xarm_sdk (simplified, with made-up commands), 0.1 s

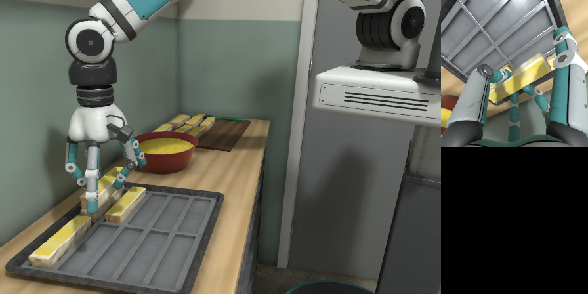R 445 546 932, 0 -1 -100, 93 36 0, 33, tips 0 -25 146, 96 -31 142, 14 19 146, -14 19 145, -96 -31 142. Base. Camera -24 902 1205, 49 -80 -34, -85 -52 2
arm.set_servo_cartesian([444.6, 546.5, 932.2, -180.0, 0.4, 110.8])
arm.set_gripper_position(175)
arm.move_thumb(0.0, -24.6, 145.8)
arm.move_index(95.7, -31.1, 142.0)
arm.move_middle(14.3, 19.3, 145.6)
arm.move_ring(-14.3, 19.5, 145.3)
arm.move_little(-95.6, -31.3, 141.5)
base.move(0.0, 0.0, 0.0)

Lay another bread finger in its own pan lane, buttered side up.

arm.set_servo_cartesian([434.8, 591.4, 925.1, -180.1, 0.1, 110.9])
arm.set_gripper_position(95)
arm.move_thumb(0.0, -22.0, 144.7)
arm.move_middle(13.4, 17.1, 144.7)
arm.move_ring(-12.9, 16.8, 144.0)
arm.move_little(-95.3, -31.3, 141.7)
base.move(-0.1, 0.1, 0.0)
